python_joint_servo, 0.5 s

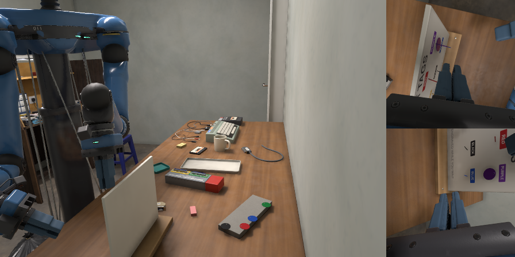R joints 22 15 95 54 -95 27, 580 -220 139, 41 71 -58, 38 44 81, 9. L joints -31 38 87 -2 -108 156, 599 -88 217, 27 -13 -95, -79 -59 -15, 7. Torso joints 632. Camera 1209 -304 521, -74 62 -27, 65 76 -5
right.servo_j([0.378, 0.257, 1.659, 0.947, -1.654, 0.475])
right.gripper.move(0.009)
left.servo_j([-0.543, 0.671, 1.523, -0.036, -1.889, 2.718])
left.gripper.move(0.007)
torso.move(0.632)

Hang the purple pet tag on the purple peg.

right.servo_j([0.378, 0.257, 1.660, 0.947, -1.654, 0.475])
left.servo_j([-0.580, 0.649, 1.553, -0.048, -1.899, 2.749])
left.gripper.move(0.008)
